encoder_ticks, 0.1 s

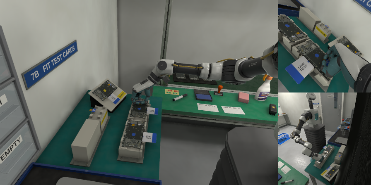R joints 2 57 86 87 -54 -33, 445 -473 50, 6 19 -98, 92 37 13, 0, tips 18 35 106, 19 54 108, 7 44 70, -10 41 62, -21 40 56. Torso joints 418. Base. Camera 342 310 594, 11 -85 -51, -99 -16 4
2065,2699,3024,3041,1439,1670,0,18,35,106,19,54,108,7,44,70,-10,41,62,-21,40,56,418,0,0,2048

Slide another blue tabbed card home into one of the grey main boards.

2070,2698,3016,3047,1431,1657,0,18,37,105,19,52,107,6,44,70,-10,41,62,-21,40,56,418,0,0,2048
